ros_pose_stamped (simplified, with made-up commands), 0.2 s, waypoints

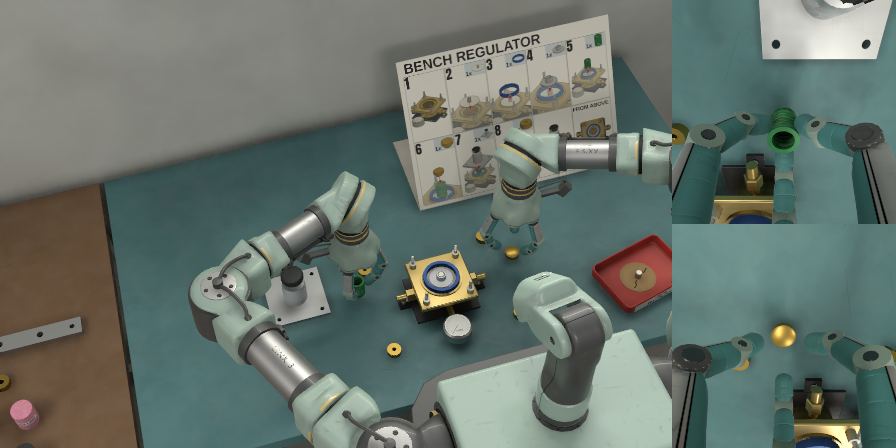R 522 -153 55, 0 0 -100, -87 50 0, 41, tips 0 -28 147, 25 14 147, -25 14 147. L 520 147 51, 0 0 -100, 87 50 0, 23, tips 0 19 146, 17 -10 146, -17 -10 146. Base. Camera -473 340 1523, 61 -10 -79, -26 -96 -7
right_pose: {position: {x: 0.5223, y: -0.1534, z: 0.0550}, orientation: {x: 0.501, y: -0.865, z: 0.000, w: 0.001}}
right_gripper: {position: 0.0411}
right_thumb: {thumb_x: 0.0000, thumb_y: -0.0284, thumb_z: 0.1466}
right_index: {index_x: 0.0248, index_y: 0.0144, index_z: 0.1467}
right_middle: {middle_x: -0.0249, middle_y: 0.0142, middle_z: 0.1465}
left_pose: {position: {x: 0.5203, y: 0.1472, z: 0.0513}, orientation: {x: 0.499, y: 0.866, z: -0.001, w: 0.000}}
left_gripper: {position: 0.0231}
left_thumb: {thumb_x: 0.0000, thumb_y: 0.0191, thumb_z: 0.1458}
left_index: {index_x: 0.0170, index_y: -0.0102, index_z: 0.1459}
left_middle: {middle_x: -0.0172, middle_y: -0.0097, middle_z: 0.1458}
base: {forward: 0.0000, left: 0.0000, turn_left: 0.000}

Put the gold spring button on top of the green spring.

right_pose: {position: {x: 0.5222, y: -0.1535, z: 0.0550}, orientation: {x: 0.502, y: -0.865, z: 0.000, w: 0.001}}
right_gripper: {position: 0.0413}
right_thumb: {thumb_x: 0.0000, thumb_y: -0.0278, thumb_z: 0.1458}
right_index: {index_x: 0.0245, index_y: 0.0149, index_z: 0.1469}
right_middle: {middle_x: -0.0246, middle_y: 0.0147, middle_z: 0.1467}
left_pose: {position: {x: 0.5091, y: 0.1080, z: 0.0910}, orientation: {x: 0.500, y: 0.866, z: 0.000, w: 0.000}}
left_gripper: {position: 0.0081}
left_thumb: {thumb_x: 0.0000, thumb_y: 0.0137, thumb_z: 0.1435}
left_index: {index_x: 0.0080, index_y: -0.0042, index_z: 0.1419}
left_middle: {middle_x: -0.0093, middle_y: -0.0055, middle_z: 0.1423}
base: {forward: -0.0001, left: 0.0000, turn_left: 0.000}
